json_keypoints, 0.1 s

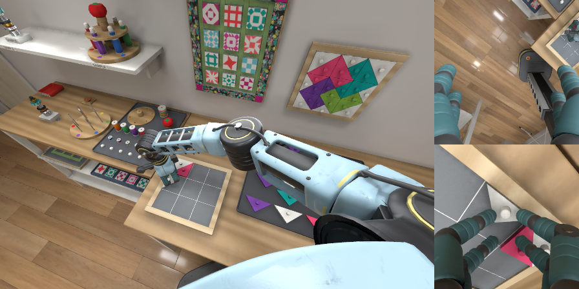R 500 25 46, -2 -10 -100, 100 0 -2, 21, tips 19 -19 131, 19 19 131, -19 18 131, -19 -18 131. L 472 392 552, 0 0 -100, 0 -100 0, 112, tips 19 66 131, 19 -66 131, -19 -66 131, -19 66 131. Base. Head -21 52. Camera 124 -25 686, 57 -22 -79, -36 -93 0
{"right": {"points": [502.1, 36.7, 164.9, 478.9, 25.1, 45.9, 520.3, 25.1, 45.1], "thumb": [18.6, -19.0, 130.7], "index": [18.6, 18.7, 130.6], "middle": [-18.6, 18.5, 130.9], "ring": [-18.6, -18.4, 130.6]}, "left": {"points": [472.3, 392.1, 672.4, 472.0, 326.2, 552.5, 472.1, 457.9, 552.4], "thumb": [18.6, 66.1, 131.1], "index": [18.6, -66.1, 131.0], "middle": [-18.6, -66.1, 131.0], "ring": [-18.6, 66.1, 131.0]}, "base": [0.0, 0.0, 0.000], "head": [-0.368, 0.908]}

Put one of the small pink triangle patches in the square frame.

{"right": {"points": [501.5, 32.5, 180.5, 478.1, 21.0, 61.5, 519.6, 20.6, 60.6], "thumb": [18.6, -18.8, 130.7], "index": [18.6, 18.8, 130.5], "middle": [-18.6, 18.7, 130.8], "ring": [-18.6, -18.6, 130.6]}, "left": {"points": [472.2, 392.0, 672.4, 472.0, 326.2, 552.4, 472.1, 457.9, 552.5]}, "base": [-0.2, -0.1, 0.000]}
